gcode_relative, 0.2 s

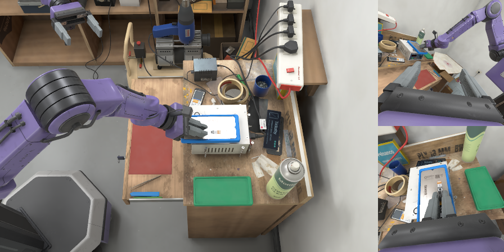R 586 -403 194, 55 -52 -66, -69 -72 -1, 11. L 522 41 318, -15 -99 -7, -94 12 32, 94. Camera 247 -689 1112, 31 32 -89, 70 -71 -1

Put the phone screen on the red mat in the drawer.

T1 G91 G1 X0.5 Y-0.2 Z11.0 A0.0 B0.0 C0.0 S0.0
